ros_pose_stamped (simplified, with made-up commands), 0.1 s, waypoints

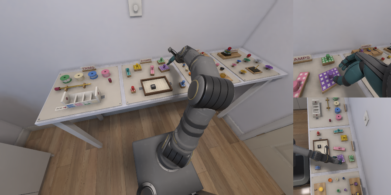R 585 -172 76, 42 41 -81, 69 -72 0, 28, tips 12 19 104, 18 60 105, 3 60 105. Camera 12 140 475, 60 -15 -79, -25 -97 0
pose: {position: {x: 0.5845, y: -0.1721, z: 0.0760}, orientation: {x: -0.882, y: -0.356, z: -0.285, w: 0.115}}
gripper: {position: 0.0284}
thumb: {thumb_x: 0.0123, thumb_y: 0.0190, thumb_z: 0.1043}
index: {index_x: 0.0178, index_y: 0.0596, index_z: 0.1050}
middle: {middle_x: 0.0035, middle_y: 0.0603, middle_z: 0.1050}

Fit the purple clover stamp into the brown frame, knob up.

pose: {position: {x: 0.5876, y: -0.1697, z: 0.0720}, orientation: {x: -0.882, y: -0.355, z: -0.286, w: 0.118}}
gripper: {position: 0.0286}
thumb: {thumb_x: 0.0129, thumb_y: 0.0187, thumb_z: 0.1040}
index: {index_x: 0.0178, index_y: 0.0604, index_z: 0.1047}
middle: {middle_x: 0.0035, middle_y: 0.0612, middle_z: 0.1060}
